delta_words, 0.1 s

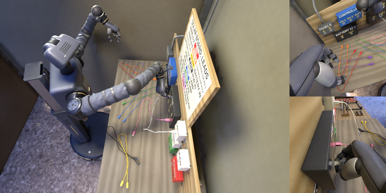R 217 923 640, 59 78 -21, -33 0 -94, 0, tips 9 43 121, 16 62 125, 7 46 63, -10 43 56, -22 42 51. L -193 752 1017, 1 97 -26, -100 0 -5, 24, tips 15 -20 125, 16 -74 126, 6 -44 74, -10 -41 66, -21 -39 60. Base. Camera 1116, 4 83 56, 100 -5 0

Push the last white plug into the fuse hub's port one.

R right 7 down 4 away 3 ccw 1t509523489i506466483m500500500r500500500l500500500 L right 3 down 1 away 1 tipaway 0 open 1t500501500i500500500m500500500r500500500l500500500 B500500500
